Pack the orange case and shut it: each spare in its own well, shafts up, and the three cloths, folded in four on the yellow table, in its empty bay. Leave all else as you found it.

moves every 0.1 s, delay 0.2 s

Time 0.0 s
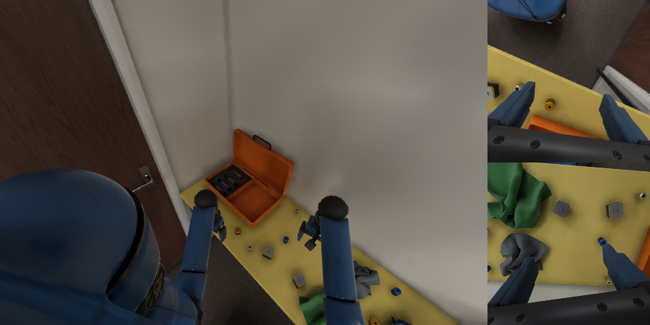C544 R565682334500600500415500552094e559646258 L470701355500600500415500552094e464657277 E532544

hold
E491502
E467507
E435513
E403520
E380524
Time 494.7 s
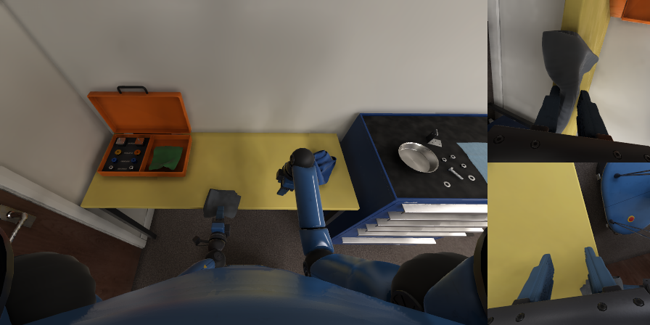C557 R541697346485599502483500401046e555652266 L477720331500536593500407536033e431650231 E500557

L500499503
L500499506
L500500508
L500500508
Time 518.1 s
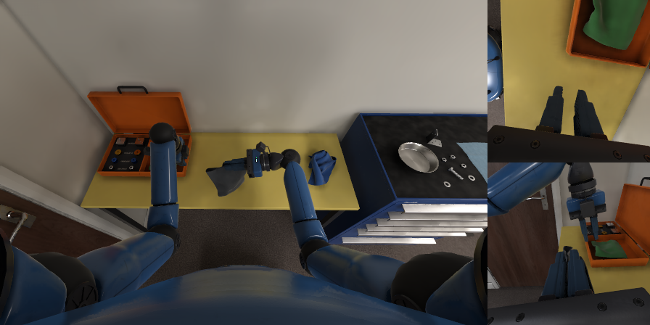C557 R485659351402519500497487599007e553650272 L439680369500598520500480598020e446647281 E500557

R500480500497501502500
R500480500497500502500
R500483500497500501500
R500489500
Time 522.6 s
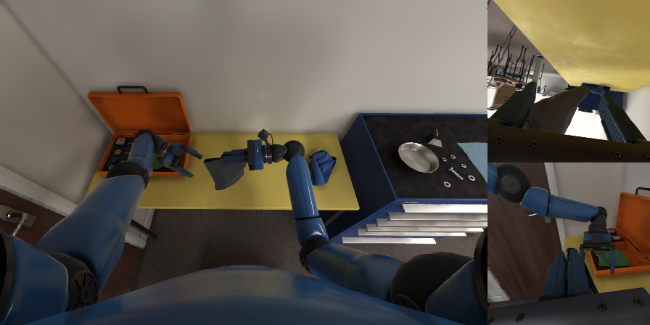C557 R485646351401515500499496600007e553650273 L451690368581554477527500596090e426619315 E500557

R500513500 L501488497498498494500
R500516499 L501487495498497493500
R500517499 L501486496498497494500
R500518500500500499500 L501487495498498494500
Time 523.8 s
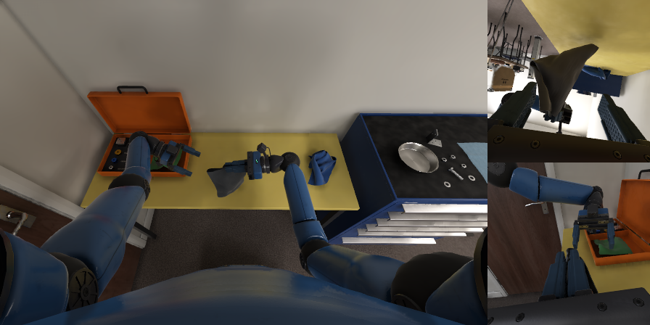C557 R485663351401515500499496600007e553650272 L452681366589541479523500597090e426626309 E500557

hold
hold
hold
hold
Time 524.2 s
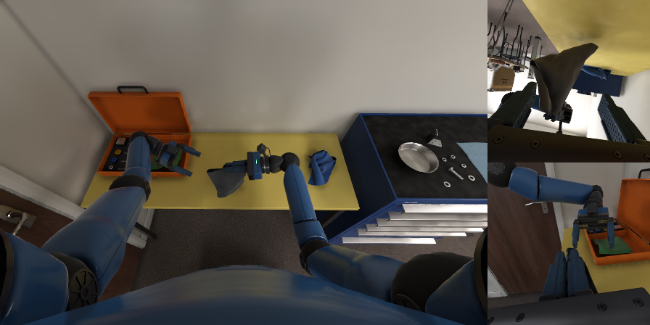C557 R485663351401515500499496600007e553650272 L452681366589541479523500597090e426626309 E500557

hold
hold
hold
hold
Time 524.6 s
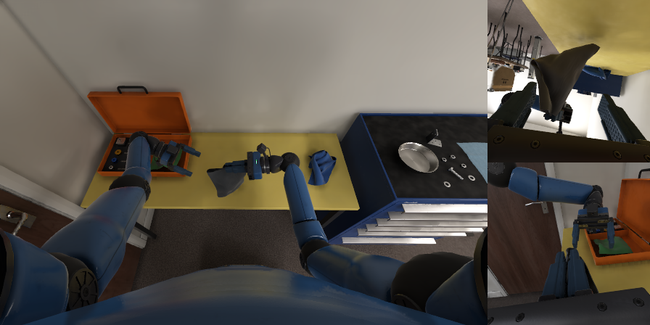C557 R485663351401515500499496600007e553650272 L452681366589541479523500597090e426626309 E500557

hold
hold
hold
hold
hold
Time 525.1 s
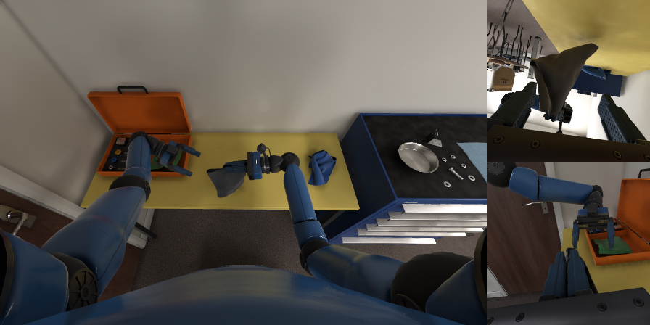C557 R485663351401515500499496600007e553650272 L452681366589541479523500597090e426626309 E500557

hold
L503496497500498502493
L506493493500496504485
L508490489501494506500
L510487487501493507476
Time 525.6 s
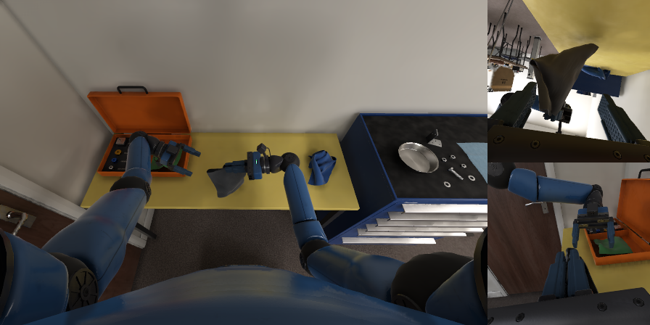C557 R485663351401515500499496600007e553650272 L452681365588542480521501598090e427629306 E500557

L511486485500493507500
L511486486500493507477
L510486487501493507500
L510486487501492507491
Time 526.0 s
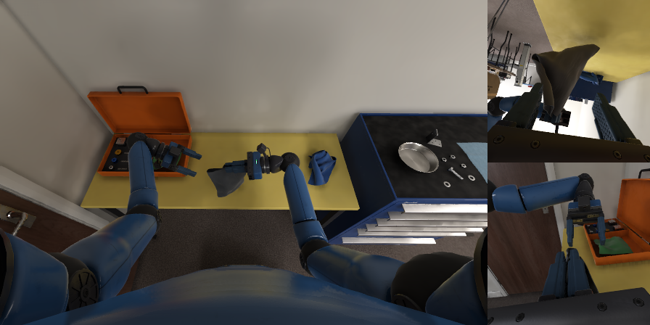C557 R485663351401515500499496600007e553650272 L456676360585552489511501599066e433641292 E500557

L511486487500492507500
L511487487500493506497
L510491489501494505500
L510497493501496503500
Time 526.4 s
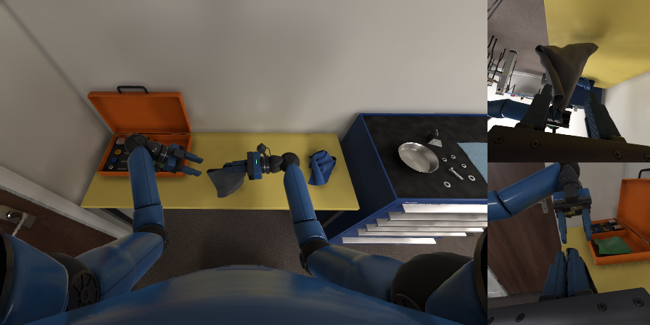C557 R485663351401515500499496600007e553650272 L461670355579562500499501600048e439647280 E500557

L510503497500499502500
L510507500
L511509500
L512510500
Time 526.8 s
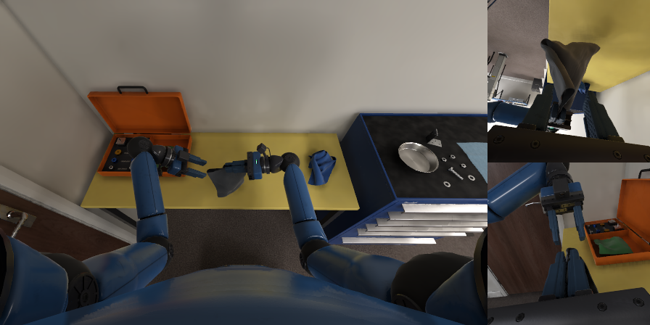C557 R485663351401515500499496600007e553650272 L465668352575566505493500600045e442650274 E500557

L512509500
L511509501
L510509501
L510509500
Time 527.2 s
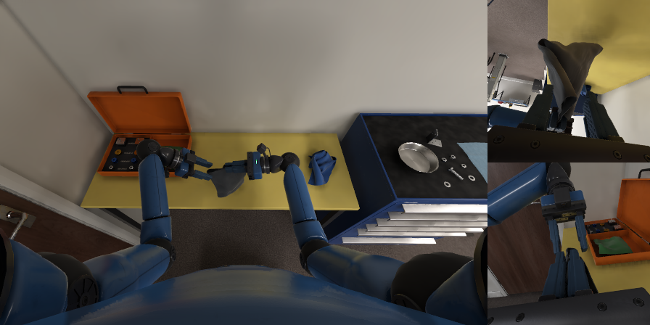C557 R485663351401515500499496600007e553650272 L471672352575566505493500600045e443650272 E500557

L507506500
hold
hold
hold
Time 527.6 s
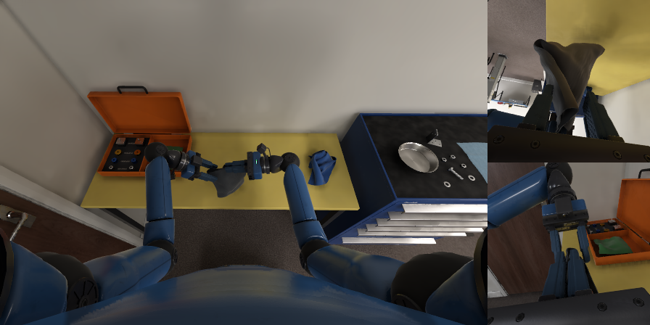C557 R485663351401515500499496600007e553650272 L474676352575566505493500600045e444650271 E500557

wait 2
L500500499500500500485
L500500499500500500471
L500499498
L500499498500500500460
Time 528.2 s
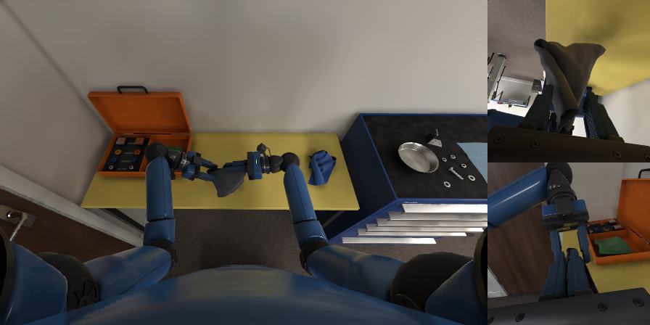C557 R485663351401515500499496600007e553650272 L475676352575566505493500600045e445650271 E500557

L500500498500500500460
L500500499500500500490
L500499499500500500493
L500499499
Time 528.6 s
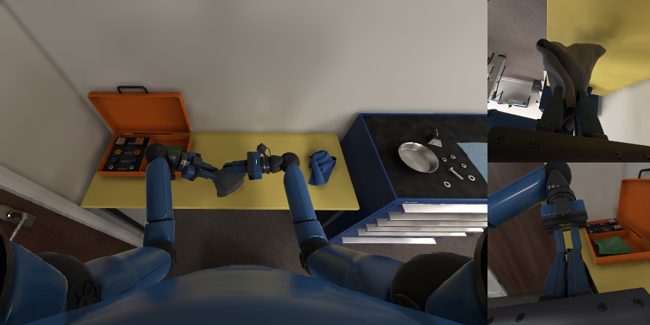C557 R485663351401515500499496600007e553650272 L475676351575566505493500600014e445651271 E500557

L500500499500500500493
L500500499500500500491
L500500500500500500491
L500500500500500500495
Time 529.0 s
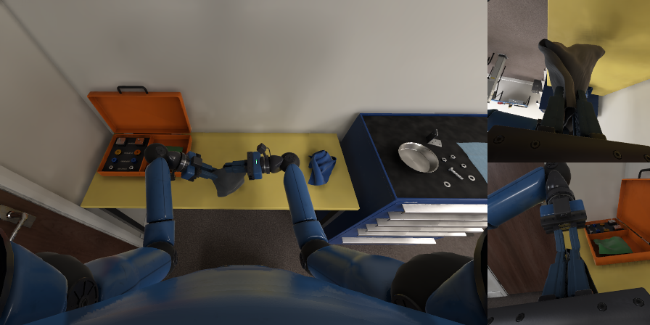C557 R485663351401515500499496600007e553650272 L475676351575566505493500600018e445651270 E500557

hold
hold
hold
hold
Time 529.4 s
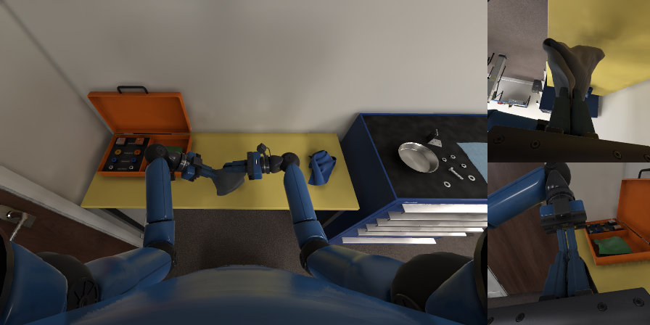C557 R485663351401515500499496600007e553650272 L475676351575566505493500600006e445651270 E500557

hold
hold
hold
hold
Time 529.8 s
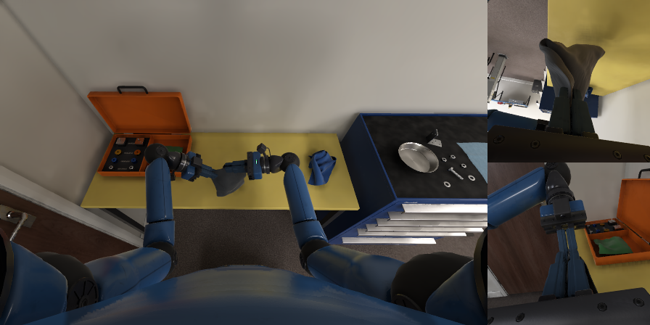C557 R485663351401515500499496600007e553650272 L475676351575566505493500600006e445651270 E500557

hold
hold
hold
hold
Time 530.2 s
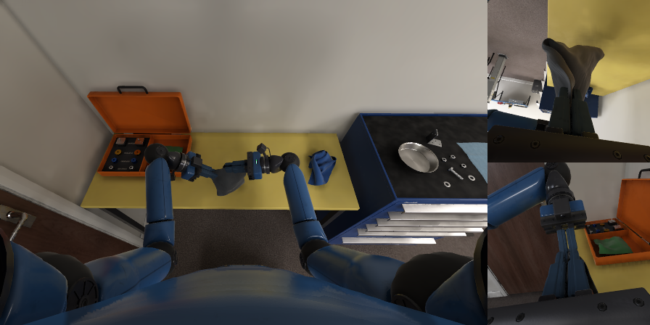C557 R485663351401515500499496600007e553650272 L475676351575566505493500600006e445651270 E500557

hold
hold
hold
hold
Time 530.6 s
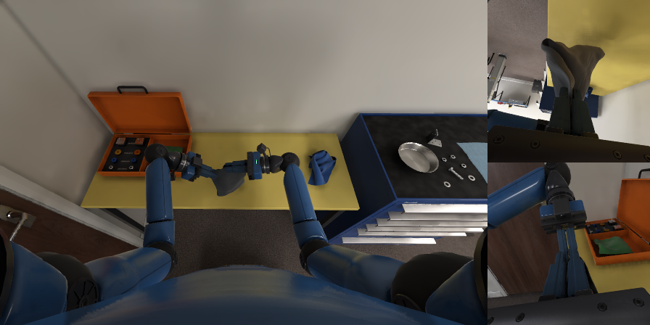C557 R485663351401515500499496600007e553650272 L475676351575566505493500600006e445651270 E500557

hold
hold
R500494499501500500500 L500494500501500500500
R500489499503500500500 L500489500503500500500
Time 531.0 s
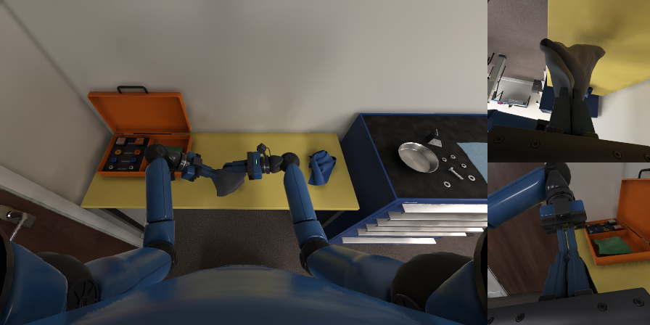C557 R485663351401515500499496600007e553650272 L475676351575566505493500600006e445651270 E500557

R500485499504500500500 L500485500504500500500
R500483498504500500500 L500482501505500499500
R500481498505500500500 L500481501505500499500
R500481499505500501500 L500481501505500500500
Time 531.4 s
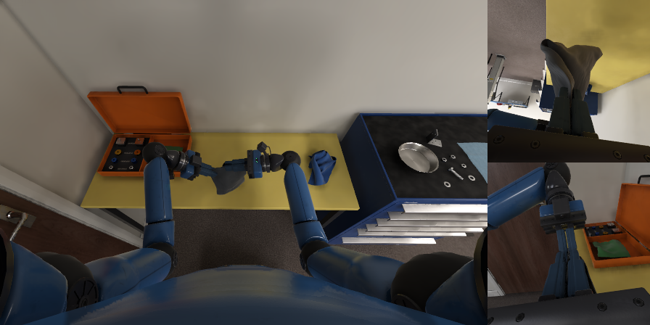C557 R485659351401515500499492600007e553651271 L475672351575566507493497600006e445651270 E500557

R500481499505500501500 L500481501505500500500
R500481499505500500500 L500481501505500500500
R500481499505500500500 L500481501505500500500
R500482498505500500500 L500482501505500500500
